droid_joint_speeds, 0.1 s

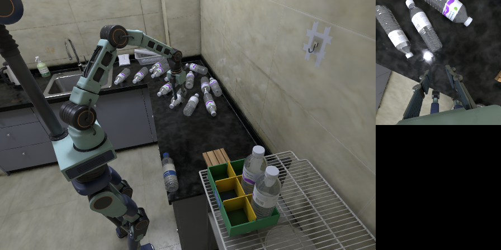R joints -21 44 -12 83 12 53 -15, 596 135 187, 2 2 -100, 35 -94 -1, 45. Torso joints 436. Base. Camera 17 -870 941, 40 65 -65, 82 -57 -6

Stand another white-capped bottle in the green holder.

[-0.19, 0.43, 0.16, -0.52, -0.08, 0.19, -0.01, 0.67, 0.000, 0.000, 0.000, 0.00]
